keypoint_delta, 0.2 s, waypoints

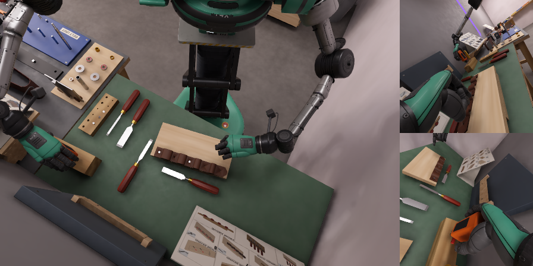R -406 750 192, 0 100 -2, 77 -1 -63, 70, tips 15 4 125, 21 89 125, 4 89 125, -13 90 122, -28 90 109. L 101 802 227, -50 86 -1, 86 50 1, 0, tips 21 -44 81, 18 -48 125, 6 -44 74, -10 -40 66, -22 -39 60. Base. Camera 1732, 3 94 33, 100 -4 0

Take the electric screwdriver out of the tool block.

R498506498498500509505502503t500500500i500500500m500500500r500500500l499501500 L500500499t500500500i499500500r500500500l500500500 B500500500
